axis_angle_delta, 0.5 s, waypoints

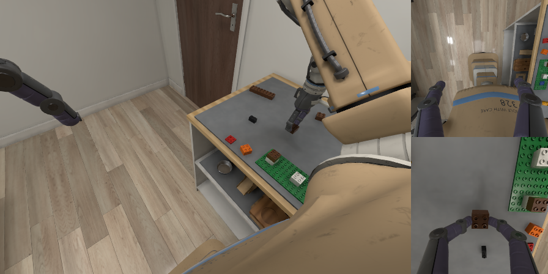R 238 -568 86, 0 0 -100, -1 100 0, 24, tips 0 -20 145, 0 21 146. L 278 52 400, 0 0 -100, 0 -100 0, 126, tips 0 75 146, 0 -74 147. Base. Head -38 48. Camera 88 -52 511, 53 -41 -74, -62 -79 0

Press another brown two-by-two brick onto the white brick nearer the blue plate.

right position: 0.0 0.0 0.0; gripper: 1.0; thumb: 0.0 3.2 -1.8; index: 0.0 -4.8 -3.2
left position: 0.0 0.0 -0.1; rotation: 0.69 0.72 -0.10 0.1
base: -8.9 9.7 -0.1
